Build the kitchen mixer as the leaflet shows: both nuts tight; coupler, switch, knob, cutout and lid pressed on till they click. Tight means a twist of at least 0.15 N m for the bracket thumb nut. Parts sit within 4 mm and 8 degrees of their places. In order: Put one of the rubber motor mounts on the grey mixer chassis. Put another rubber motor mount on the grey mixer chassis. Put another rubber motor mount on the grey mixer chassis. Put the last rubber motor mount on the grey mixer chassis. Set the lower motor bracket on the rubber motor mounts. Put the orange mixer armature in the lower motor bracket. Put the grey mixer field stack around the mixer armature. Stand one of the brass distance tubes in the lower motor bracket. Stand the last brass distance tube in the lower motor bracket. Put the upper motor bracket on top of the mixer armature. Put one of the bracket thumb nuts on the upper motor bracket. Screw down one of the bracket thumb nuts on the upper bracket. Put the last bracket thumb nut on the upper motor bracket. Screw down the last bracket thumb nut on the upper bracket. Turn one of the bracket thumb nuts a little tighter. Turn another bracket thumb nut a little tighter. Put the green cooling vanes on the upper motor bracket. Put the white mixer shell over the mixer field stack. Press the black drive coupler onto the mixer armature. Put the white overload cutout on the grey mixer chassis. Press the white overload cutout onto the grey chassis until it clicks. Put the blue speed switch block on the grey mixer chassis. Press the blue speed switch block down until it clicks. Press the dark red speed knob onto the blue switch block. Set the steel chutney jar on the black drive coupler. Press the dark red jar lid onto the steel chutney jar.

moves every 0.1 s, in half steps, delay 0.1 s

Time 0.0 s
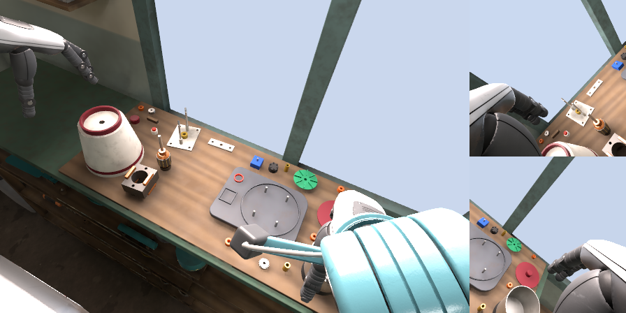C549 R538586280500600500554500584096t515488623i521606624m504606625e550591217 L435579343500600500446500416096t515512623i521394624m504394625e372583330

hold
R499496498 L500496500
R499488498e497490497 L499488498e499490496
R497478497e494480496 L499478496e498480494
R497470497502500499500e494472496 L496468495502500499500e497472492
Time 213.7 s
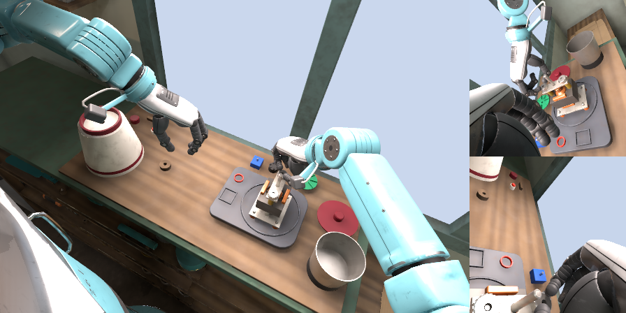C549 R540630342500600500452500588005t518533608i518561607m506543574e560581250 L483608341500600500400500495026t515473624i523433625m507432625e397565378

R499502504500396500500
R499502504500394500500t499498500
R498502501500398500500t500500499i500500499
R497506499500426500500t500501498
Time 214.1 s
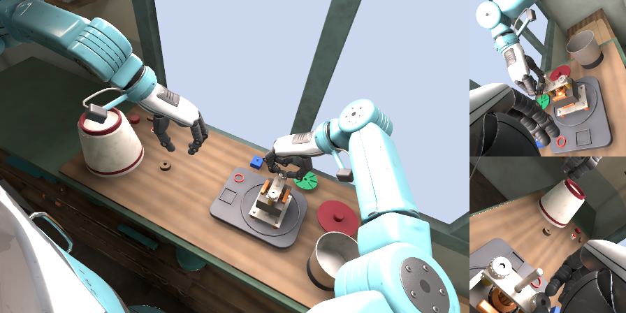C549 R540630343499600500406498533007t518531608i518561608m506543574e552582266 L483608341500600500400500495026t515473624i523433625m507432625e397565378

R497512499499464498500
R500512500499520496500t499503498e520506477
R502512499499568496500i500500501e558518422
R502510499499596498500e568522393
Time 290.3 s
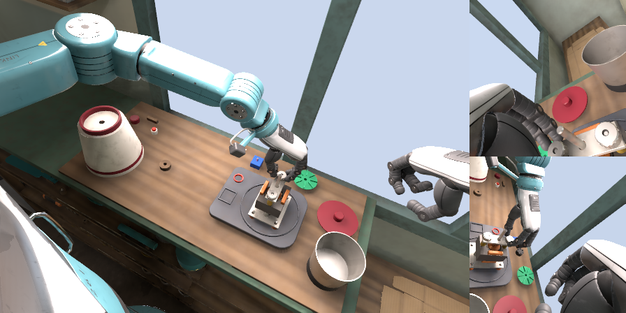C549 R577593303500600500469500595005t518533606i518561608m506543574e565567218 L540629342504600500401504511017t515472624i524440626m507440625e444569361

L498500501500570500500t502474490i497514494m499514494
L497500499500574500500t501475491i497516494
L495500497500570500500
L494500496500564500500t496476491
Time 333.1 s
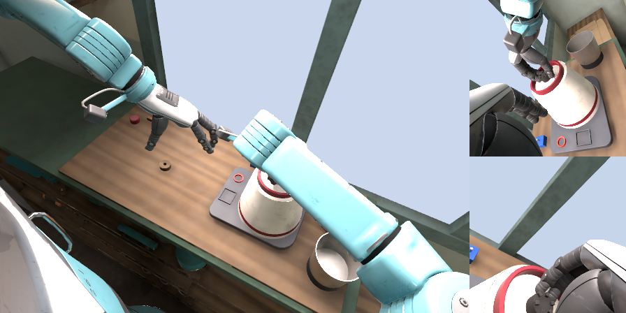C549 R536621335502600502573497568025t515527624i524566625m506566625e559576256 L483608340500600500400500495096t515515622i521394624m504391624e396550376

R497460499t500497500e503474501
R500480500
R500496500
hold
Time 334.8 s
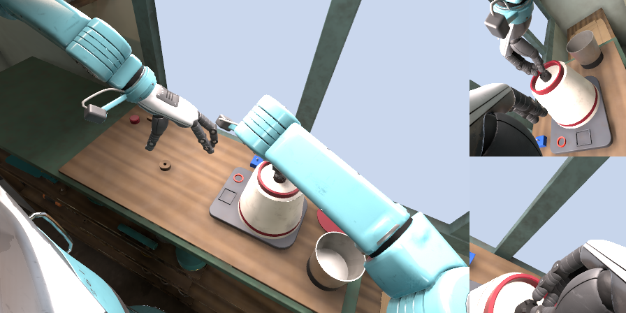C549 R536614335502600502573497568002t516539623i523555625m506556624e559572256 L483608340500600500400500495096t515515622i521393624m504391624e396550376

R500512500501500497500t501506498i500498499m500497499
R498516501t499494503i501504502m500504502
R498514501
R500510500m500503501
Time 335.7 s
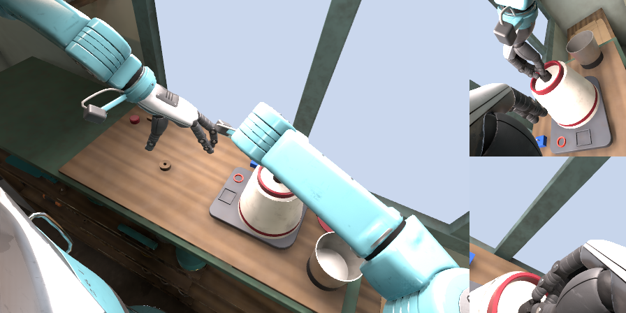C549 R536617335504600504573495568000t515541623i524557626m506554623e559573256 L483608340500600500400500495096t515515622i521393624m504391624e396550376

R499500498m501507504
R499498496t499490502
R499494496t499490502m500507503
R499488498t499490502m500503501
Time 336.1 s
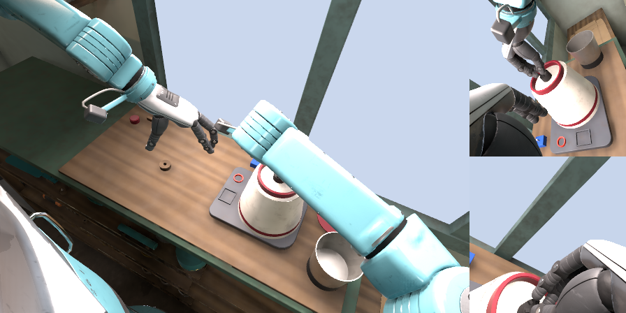C549 R536616335503600503573496568004t516539624i524557626m507558626e559573257 L483608340500600500400500495096t515515622i521393624m504391624e396550376

R500486500t499496501m500498499
Rt500504499m500496498
Rt501506499
hold
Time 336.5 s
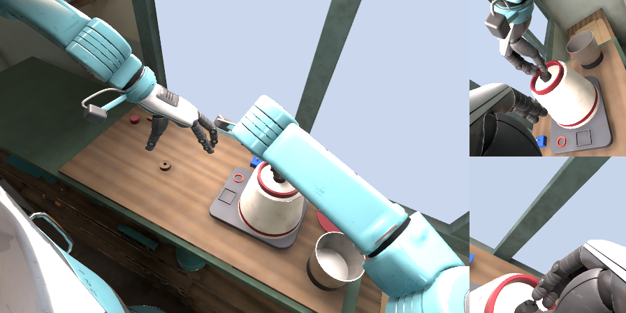C549 R536614335503600503573496568011t515532625i524557626m507559626e559572257 L483608340500600500400500495096t515515622i521393624m504391624e396550376

hold
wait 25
Lt500499500i501499499m501501500
Lt500499501i502500500m502501500
Lt500498501i503500500m502502501
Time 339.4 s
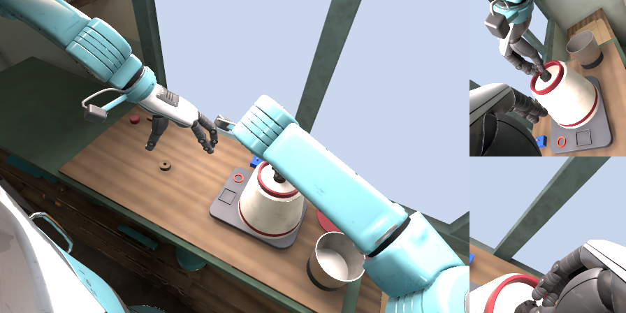C549 R536614335503600503573496568007t515536625i524557626m507558625e559572257 L483608340500600500400500495096t515515622i521395624m504391624e396550376

Lm502502501
hold
hold
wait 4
R520488485500484500500 L485516526499498498500t500493501i500502500m500502500
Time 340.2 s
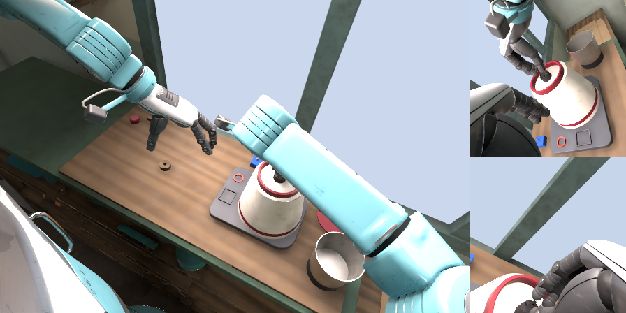C549 R536614335503600503573496568007t515536625i524557626m507558625e559572257 L483608340500600500400500495096t515513623i524396625m506393625e396550376

R542478467498466501500 L472534556499496498500t500487501i500507500m500508500e446524503
R567464448498448501500 L458550582499494498500t500484501i500510500m500512500e426532499
R584458434496434501500 L450556597499492498500t500486500i500508499m500512500
R594452427496426501500 L446562602500492500500t500487500i500509499m500512500
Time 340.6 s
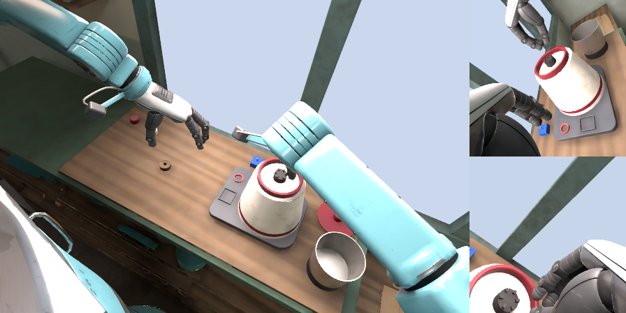C549 R544610329502600502557497582007t515536625i524557626m507558625e563570243 L478614350501600500400501493083t515501624i524404626m506401625e387554377

R594450429498424501500 L447562602502492499500t500487500i500511500m500512500
R593450431499426503500 L448562604502492499500t500487500i500512500m500512500
R592452434499428503500 L445564607501492497500t500489500i500512500m500512500
R579458440498436501500 L443564607501492497500t500491500i500512500m500512500
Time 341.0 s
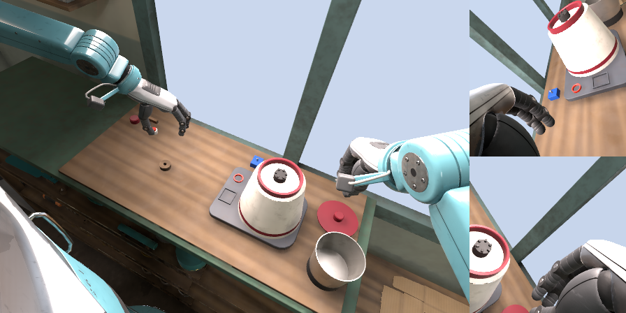C549 R563600314501600501508499600007t515536625i524557626m507558625e565568219 L467626372502600500401502487054t515485624i524417625m506416625e372563374

R564466451497448499500e500488500 L443564607501492497500t500492500i500512500m500512500e471518489
R539480470497466499500 L447560600502492499500t500496500i500507500
R515494489 L454552591502492499500t501496499m500503499
L461544574500494500500t500502500i500501500m500501500
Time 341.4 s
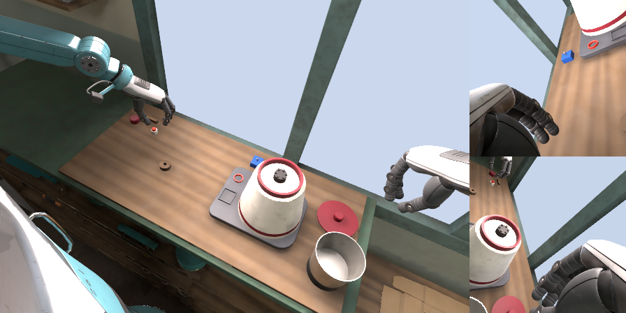C549 R576593304500600501471499596007t515536625i524557626m507558625e564566217 L456640394504600500402504481030t515475624i524431625m506430625e366568372

L469534559502496499500t500498500i500503500m500504500
L482520535502498499500
L494508515t500496499i500503499m500502499
Lt501485496i499508498m500506498
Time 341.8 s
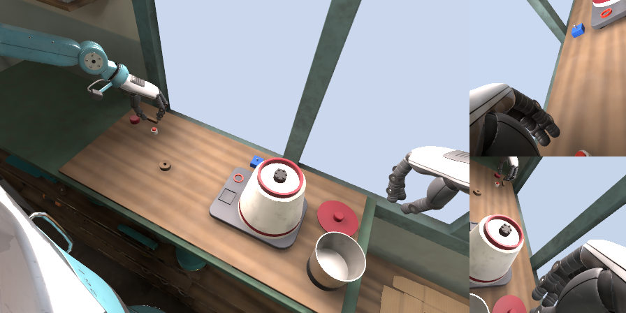C549 R577593304501600500470500595007t515536625i524557626m507558625e565566218 L449647406504600500403504478026t515474624i524433625m506433625e366571372

Lt500501500i500499500m500499500
Lt500495500i500502500m500503500
Lt499507502i501496501m500498501
L499502498t500500501i500501500m500501500
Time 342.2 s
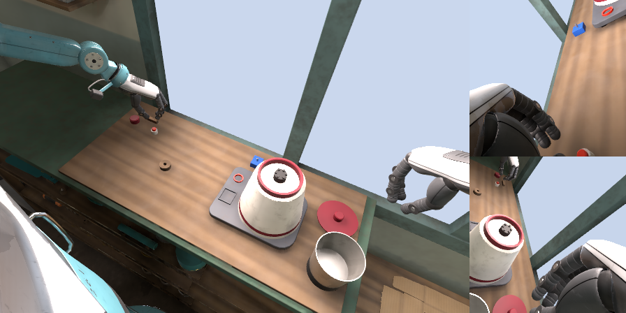C549 R577593304501600500470500595007t515536625i524557626m507558625e565566218 L450647406504600501403504478017t515468623i523436625m506436624e366571372

L501520491t500504501i500498501m500498501
L502542480
L503548482
L501542491
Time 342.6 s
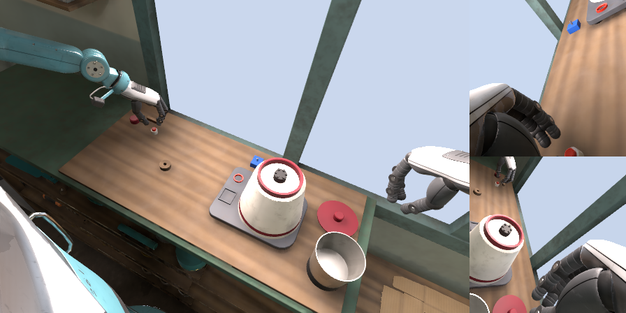C549 R577593304501600500470500595007t515536625i524557626m507558625e565566218 L450654404504600501403504478022t515472624i523434626m506434625e367574372

L501526497
L500510500
hold
hold
L500500500500498500500t500498500i500503500m500502500
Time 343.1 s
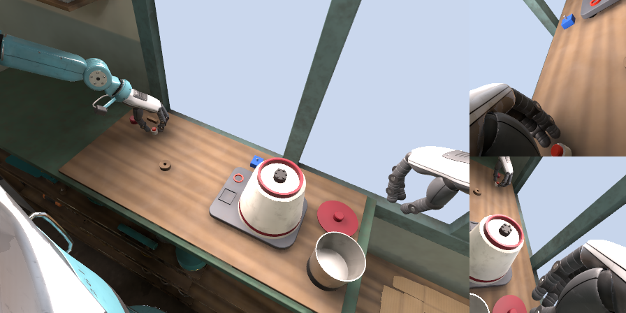C549 R577593304501600500470500595007t515536625i524557626m507558625e565566218 L450657403504600501403504478023t515472624i523434626m506434625e368575373

Lt500495500i500506500m500505500
Li500506500m500505500
Lt500496500i500506500m500505500
Lt500496500i500506500m500505500
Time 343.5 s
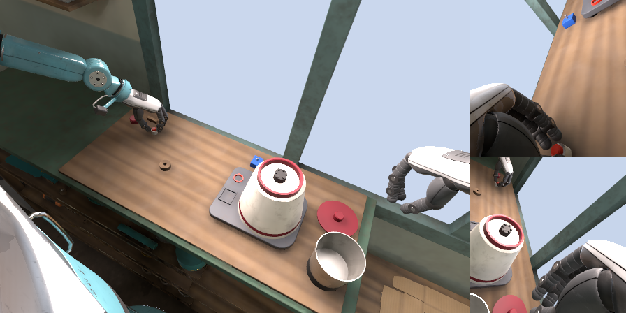C549 R577593304501600500470500595007t515536625i524557626m507558625e565566218 L450657403504600501403504477015t515468624i524439626m506438625e368575373

Lt500496500i500506500m500505500
Lt500501500i500507499m500505500
Lt500497499i500503499m500502499
Lt501491497i499504498m500504498
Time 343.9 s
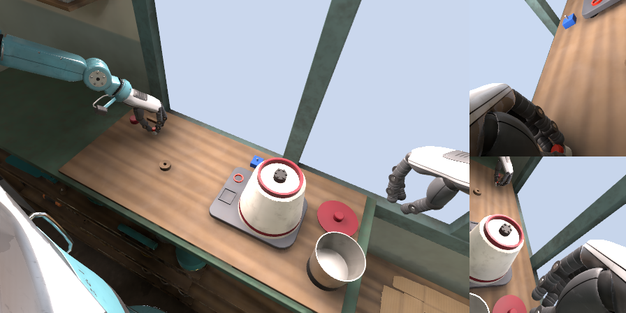C549 R577593304501600500470500595007t515536625i524557626m507558625e565566218 L450657403504600501403504477009t515467625i524444626m506442626e368575373

Lt502484495i499505498m500505497
Lt502484495i498506498m499506497
L502492499i498507497m499508496e500490500
L507480496e501484502
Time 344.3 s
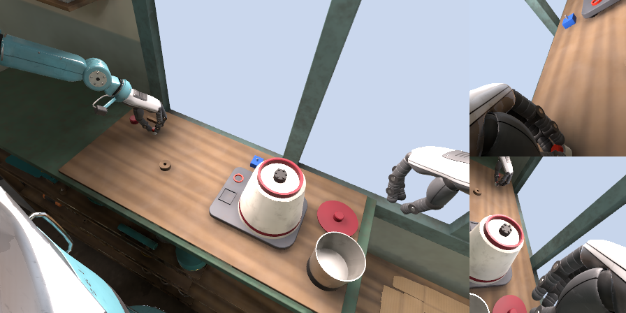C549 R577593304501600500470500595007t515536625i524557626m507558625e565566218 L450657403504600501403504477007t516465624i524445626m507442626e368575373

L528470482
L551468464
L576472449
L585482440
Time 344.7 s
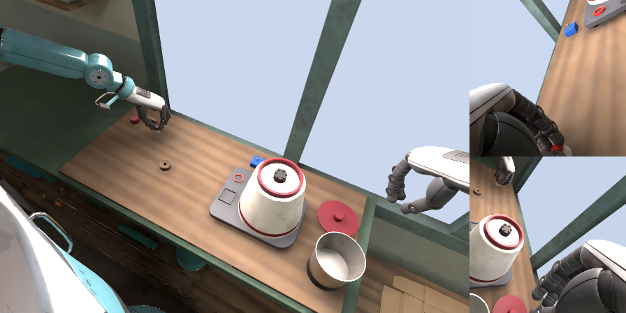C549 R577593304501600500470500595007t515536625i524557626m507558625e565566218 L455652400504600501403504477006t515465624i524445625m506442626e370572374

L591488438
L591492438
L592492436e578508512
L592492436
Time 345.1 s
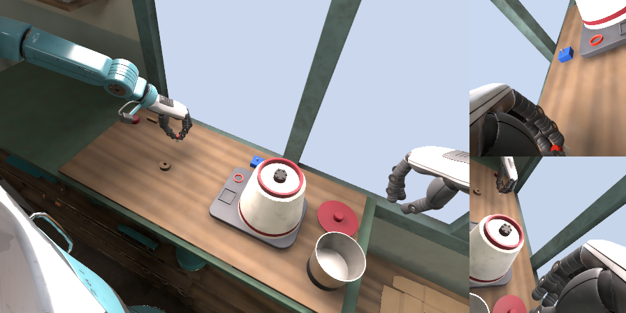C549 R577593304501600500470500595007t515536625i524557626m507558625e565566218 L474649387504600501403504477006t515465624i524445625m506442626e383572377

L592490436
L591492438
L591492438
L591494438e589510487
